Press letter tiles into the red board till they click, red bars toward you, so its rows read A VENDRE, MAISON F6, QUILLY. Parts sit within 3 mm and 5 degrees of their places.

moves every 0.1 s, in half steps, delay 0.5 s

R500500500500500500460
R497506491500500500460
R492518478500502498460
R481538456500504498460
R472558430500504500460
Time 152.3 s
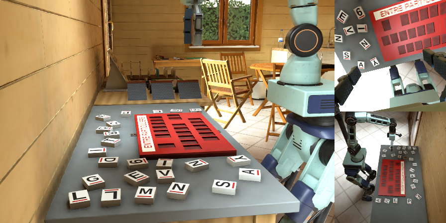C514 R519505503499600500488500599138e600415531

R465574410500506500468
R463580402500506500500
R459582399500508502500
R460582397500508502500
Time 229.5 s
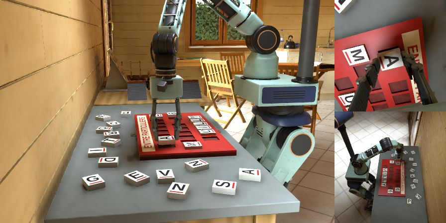C514 R499577499500600500401500487053e522447559

R500524500
R500522500
R500520500
R500510500
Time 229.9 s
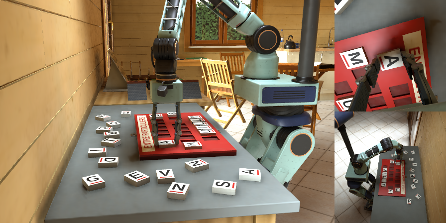C514 R499579499499600500401499488053e522448558

R500502500
R500500500
R500498500
hold
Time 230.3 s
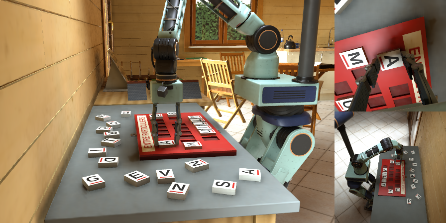C514 R499579499499600500401499488053e522448558

hold
R500498500500500500513
hold
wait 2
R500494500
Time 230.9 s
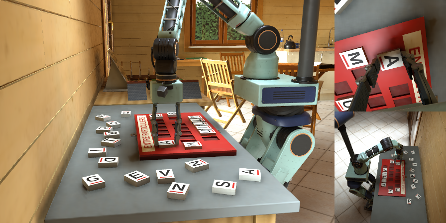C514 R499579499499600500401499488053e522448558

R500482500
R497476491500504500500
R492480478500510500500
R483486450500524500500
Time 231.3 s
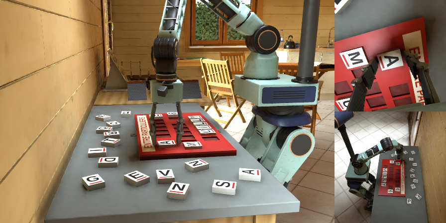C514 R499578499499600500401499488066e522448558

R474492418500538500500
R464496394500548500500e485544426
R462500383500554500500e487556416
R462502385500556500500e496558412
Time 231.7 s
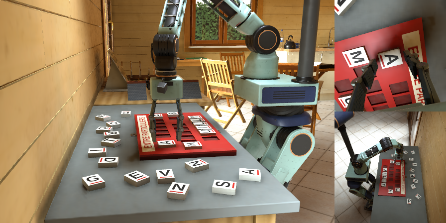C514 R498575498499600500401499490066e523446558

R461500379500556502500e502566407
R460504385499554504500
R461506389499550504500
R470508409498542502500
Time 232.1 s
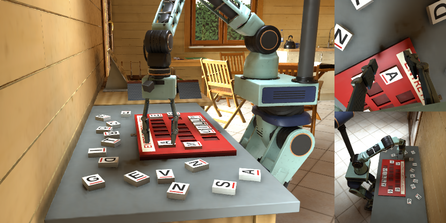C514 R492573479500600500402500520066e521455543

R480514440498528502500
R486512467497516504500
hold
hold
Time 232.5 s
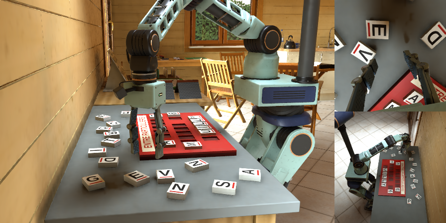C514 R483573454501600501419500559066e522472521

hold
R500500500
R500508500500500500500
R499520504500502500500
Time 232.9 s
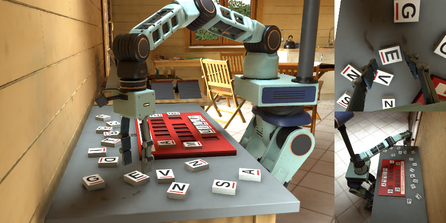C514 R479576442500600500432500573066e525482513

R499530506
R499528504
R500520502500500500478
R500510500
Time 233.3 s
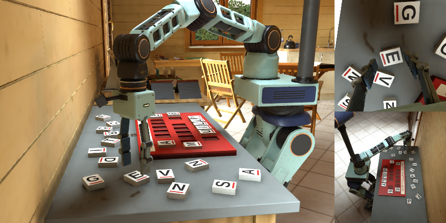C514 R479576442500600500432500573066e524482513

hold
hold
hold
hold
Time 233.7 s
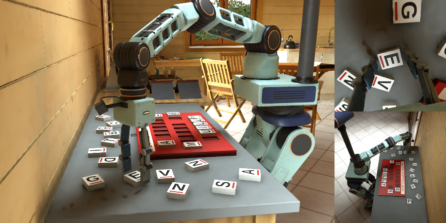C514 R479582443500600500432500574064e524484513

R500480500
R502460502
R503452517500496500500
R504458535500490500500
